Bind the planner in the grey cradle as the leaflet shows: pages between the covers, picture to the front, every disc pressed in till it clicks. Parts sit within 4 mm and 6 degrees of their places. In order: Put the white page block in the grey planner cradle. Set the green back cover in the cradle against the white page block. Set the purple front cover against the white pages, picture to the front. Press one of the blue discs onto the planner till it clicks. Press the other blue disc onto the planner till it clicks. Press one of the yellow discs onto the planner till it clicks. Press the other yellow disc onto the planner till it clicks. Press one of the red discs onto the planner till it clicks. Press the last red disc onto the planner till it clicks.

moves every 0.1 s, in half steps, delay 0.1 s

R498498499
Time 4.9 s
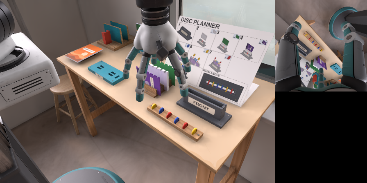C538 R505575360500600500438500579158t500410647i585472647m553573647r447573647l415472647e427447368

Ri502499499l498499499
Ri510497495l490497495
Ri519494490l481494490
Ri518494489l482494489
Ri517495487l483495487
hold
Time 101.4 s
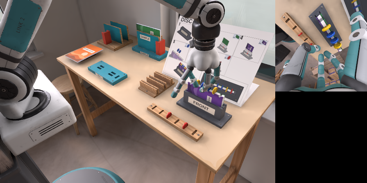C538 R541609390501600499567498426016t500484646i605466635m510513646r491513646l395466636e450499378

R413530497501500503500i504499497l495498496
R422546500
R444564503i502499498
R465572505i502499499
R481558507
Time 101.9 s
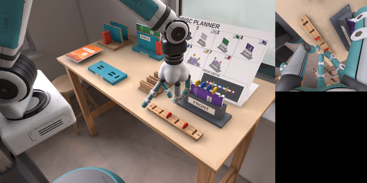C538 R519620390501600499567499426017t500483646i611464630m510513646r490514646l387463629e441493378

R490536505
R496514501
hold
R499498497
hold
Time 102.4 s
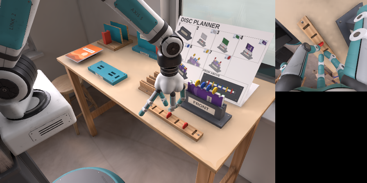C538 R516629391500600499567499426017t500483646i613463629m510513646r490514646l387463629e444496379

hold
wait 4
R499508497
R499520497
R498530499
R498534499t500501500m499500500r501499500
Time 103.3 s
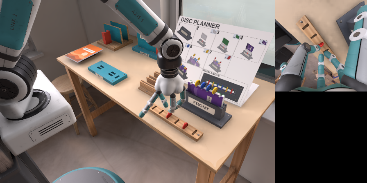C538 R516632391500600499567499426017t500483646i613463629m510513646r490514646l387463629e446496379

R498532499t500504500m498497500r503496500
R496524499503500499500t500504500
R496512499t500505500m498497500r503496500
R499502497500500500500t500505500m497497500r503496500
R498498499t500505500m497497500r503495500
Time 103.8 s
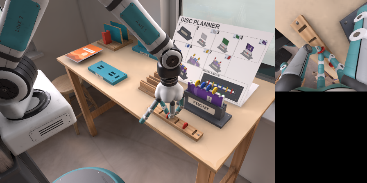C538 R516639391501600500567500426010t500487646i613463629m508511646r493510647l387463629e450499380

Rt500501500m497496500r504494501
Rt500502499m499499499r502498498
Rt500511493i498501502m494493494r507491492l501501501
R498496499t500520487i495502505m489487489r511486487l504502504
R498482499t500524482i494502505m487483485r514482483l507502506
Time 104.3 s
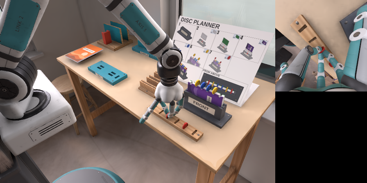C538 R516639391500600500567499426005t500490647i613463629m507508647r494508648l388463630e450499380

R500464500t500523483i494502505r514482484
R502436501t500522484i494502505l506502505
R507414504i494502505l506502505
R522406517i494502505l506502505
R540414534
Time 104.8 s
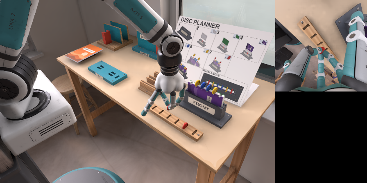C538 R517626391501600500567499426002t500492646i604466637m506508646r495507647l396466637e443494379

R558434548
R568452556
R572464557
R568470556
R552478542
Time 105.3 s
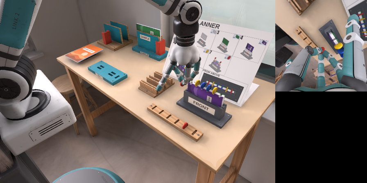C538 R533609405500600499567499426002t500492646i600468640m506508646r495507647l400468640e446497383

R531484527
R513490511
R504496501
hold
hold
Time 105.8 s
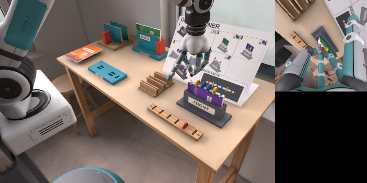C538 R541606411500600499567499426002t500492646i600468640m506508646r495507647l400468640e452501386

R499512497
R499526497499498497500
R499530497
R496526499498498499500
R497522497
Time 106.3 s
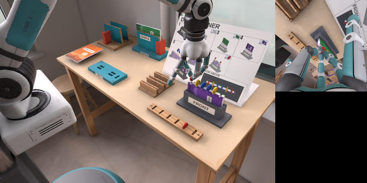C538 R542611411501600499568498426002t500492646i600468640m506508646r495507647l400468640e453503387

R497520497
R496516499
R496512499
R496514499m489483487r513481484
R496514499500500500500
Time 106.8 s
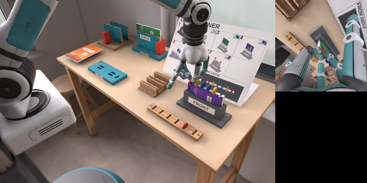C538 R541614411502600498568498427002t500492645i600468640m506508645r495507647l400468640e454504387

hold
hold
R496508499t500511493m494491494r507490493
R498504499t500499500m500499500r500499500
R498500499m500501500r500501500
R498498499
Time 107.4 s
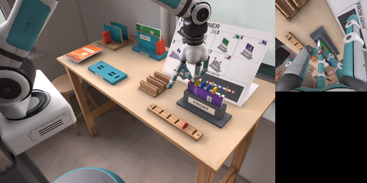C538 R542614411502600498568497427005t500490646i600468640m507509646r494508647l400468640e454504387

R497496501t500500499m500500499r500500499
R496492501t500499499m501500499r500501499
R491478495t500496499m502502499r498503499
R484466484t500499500m500500499r499501499
R472474455506500496500t500497501i503499498m501502500r497504500l497499498
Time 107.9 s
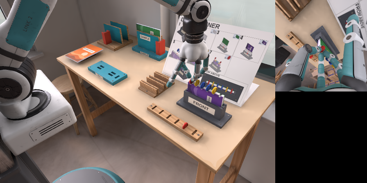C538 R540611411502600498568498427010t500487645i600468640m509511645r493510646l400468640e453503387

R464488428511500491500t500497501i506498495m501502501l493498494
R459504407514502488500t500497501m501503501l494498495
R459518400516502484500t500498501m501502501
R459528400518500483500i510497491l490497491
R461536406518500485500t500499500
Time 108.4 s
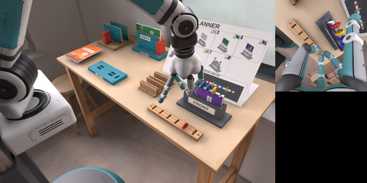C538 R531612389513599510567499426017t500484647i602467639m510513646r490514647l398467638e440493376

R473558422510502489500
R487574443
R495566469500500500500l493498494
R500546487i505498495
R499522496l496499496
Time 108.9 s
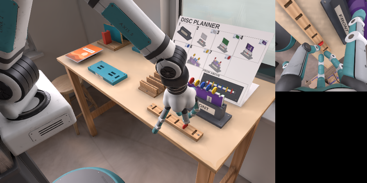C538 R526628373519597517567500426018t500483646i608465634m510513646r490514647l390465632e442494368

R499504497i505498495l498499498
Rl498499498
hold
R500500500i502499498l499499499
R501508503
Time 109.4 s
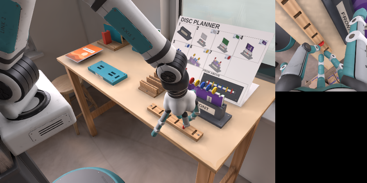C538 R526630373519597517567500426018t500483646i609465633m510513646r490514647l387463629e444495368

R503520505
R504528506
R506532506t500501500i505499496m499499500r501498500
R504530506t500505500m497496500r503496500
R503524505r503496500
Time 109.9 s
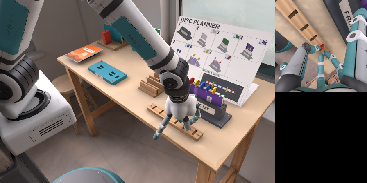C538 R528637374519597517567500425016t500484646i610464632m509513647r490513647l387463629e449498368

R501512503t500505500m497496500r503495500
Rt500505500m497496500r503495500
Rt500505500m497496500r504495500
Rt500501499m499499499r502498499
Rt500509494i498500502m494492494r506492494l502501502
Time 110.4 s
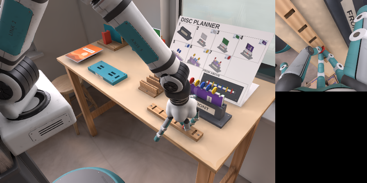C538 R528639375519597517567500426006t500490648i613464629m507509648r493509649l387463629e452500368

Rt500518487i495501504m489486488r511486487l504502504
R498496499t500524483i494502505m486482485r514482484l507503506
R497484497i494502505l507502506
R494468494i494502505l506502505
R489442490t500522484i494502505l506502505
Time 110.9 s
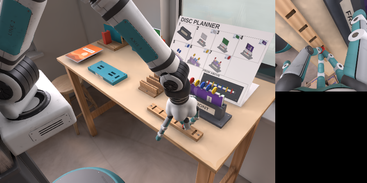C538 R528637375519597517567500425002t500491646i606465635m506507646r494507646l394466635e451499368

R490418491i494502504l506502504
R509410499497500503500i494502504l504501503
R532416510494500506500i494502504l502501502
R560436523491500510500i494502504l503501502
R579454536487498513500m488483486l501500501
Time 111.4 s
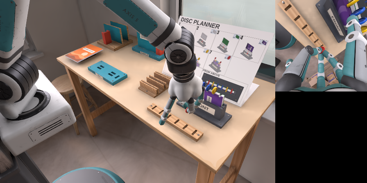C538 R532616375517598514567499426002t500491646i597468641m506507646r494507646l400468640e440493369

R586468540487500515500
R588472541487500513500l501500500
R584474540490500511500
R576476537490500511500
R557480527491500508500l504501502
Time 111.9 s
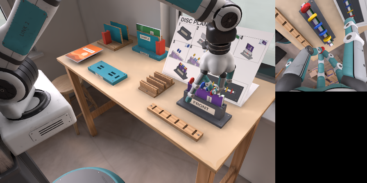C538 R555608385503600503567500426002t500491646i594469644m506507646r494507646l403468641e457504375

R535486515495500503500
R515492507l505502503
R503496503
hold
R498498499
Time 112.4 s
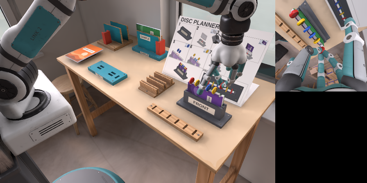C538 R562606389500600499567499426002t500491646i594469644m506507646r494507646l408470644e465512378

R498500499
R496510499
R496524499499500497500
R496528499497502497500
R498526499
R498522499498500499500
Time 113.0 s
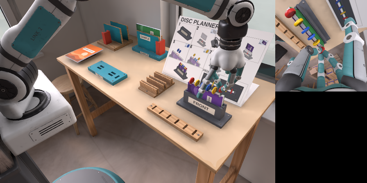C538 R562610389502600498567497426002t500491646i594469644m506507646r494507646l408470644e465513379

R496518499
R496514499
R496512499
hold
hold
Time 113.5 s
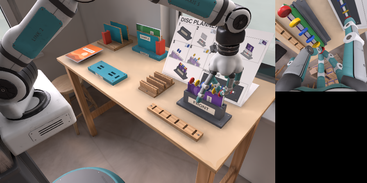C538 R562614388502600497567496426002t500492646i594469644m506507646r494507646l408470644e466514379

R496506499t500517489m491487490r509486490
R496502499t500506497m497495497r503495497
R498498499t500499500m500501500r500501500
R498496499
R501494498t500500499m500500499r500500499
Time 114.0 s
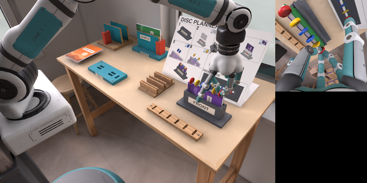C538 R562614388502600497567497426006t500490646i594469644m507509647r493509647l408470644e466514379

R499490496t500499499m500500499r500500499
R494478492t500498499m501502499r499502499
R484462491t500499499m500501500r500501500
R459444489t500496500i502499499m502503500r497504500l497499499
R434434491t500492501i510497493m504506500r496506500l488496493
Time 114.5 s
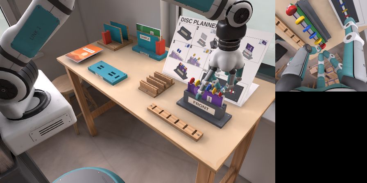C538 R560608387502600497567497426010t500488645i594469644m508510646r492510646l408470644e464512378

R418432494t500489501i514496490m506509500r494509500l488496492
R416440498t500488501i513496490m507510501r493510501
R434456497t500488501i510497492m507510501r493510501l490497492
R456472499t500489500i506498495m507510500r493510500l489496491
R479488500t500489500m507510500r493509500
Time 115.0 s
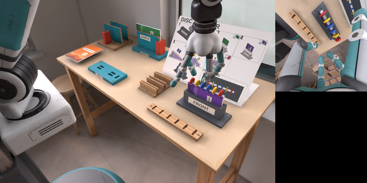C538 R540593386503600497567496426040t500471647i610464632m516522646r484523647l395466636e445496376

Rt500493500i501499498r495507500l496499496
Rl498499498
Ri501500499
hold
Ri502499498
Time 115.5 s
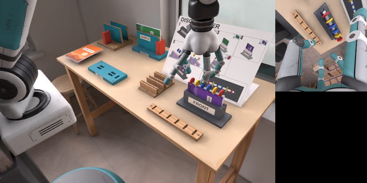C538 R539593386502600497567497426060t500462647i610464632m522530646r478531647l387463629e443495376

Ri504499496
hold
hold
hold
hold
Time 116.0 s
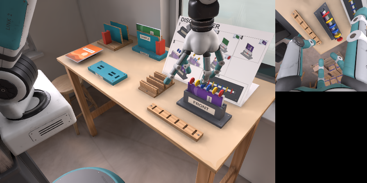C538 R539593386502600497567497426060t500462647i610464631m522531646r478531647l387463629e443495376

done
